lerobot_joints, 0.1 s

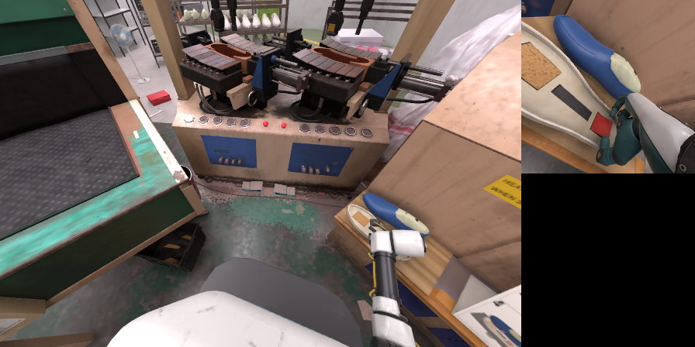R joints 6 14 82 -19 -63 37, 440 -420 749, -14 -20 -97, 82 -57 0, 25, tips 16 19 107, 17 73 108, 6 45 63, -10 43 56, -22 42 51. Torso joints 382. Base. Head 19 50. Camera 72 21 1478, 59 21 -78, 33 -94 -1
{"j1.pos": 5.8, "j2.pos": 14.2, "j3.pos": 81.8, "j4.pos": -18.8, "j5.pos": -63.4, "j6.pos": 36.7, "grip.pos": 26, "thumb_x.pos": 15.8, "thumb_y.pos": 19.3, "thumb_z.pos": 106.7, "index_x.pos": 17.2, "index_y.pos": 73.3, "index_z.pos": 107.6, "middle_x.pos": 6.3, "middle_y.pos": 45.3, "middle_z.pos": 63.0, "ring_x.pos": -10.0, "ring_y.pos": 42.8, "ring_z.pos": 55.7, "little_x.pos": -21.9, "little_y.pos": 41.5, "little_z.pos": 50.6, "t1.pos": 381.6, "forward.pos": 0.0, "left.pos": 0.0, "turn_left.pos": 0.0, "pan.pos": 19.3, "tilt.pos": 49.9}

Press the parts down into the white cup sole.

{"j1.pos": 5.8, "j2.pos": 14.2, "j3.pos": 82.3, "j4.pos": -18.7, "j5.pos": -63.8, "j6.pos": 36.6, "grip.pos": 27, "thumb_x.pos": 15.8, "thumb_y.pos": 17.8, "thumb_z.pos": 106.8, "index_x.pos": 17.2, "index_y.pos": 73.8, "index_z.pos": 107.1, "middle_x.pos": 6.3, "middle_y.pos": 45.4, "middle_z.pos": 63.1, "ring_x.pos": -10.4, "ring_y.pos": 42.2, "ring_z.pos": 55.8, "little_x.pos": -21.4, "little_y.pos": 41.0, "little_z.pos": 50.9, "t1.pos": 381.6, "forward.pos": 0.0, "left.pos": -0.2, "turn_left.pos": 0.0, "pan.pos": 19.3, "tilt.pos": 49.9}
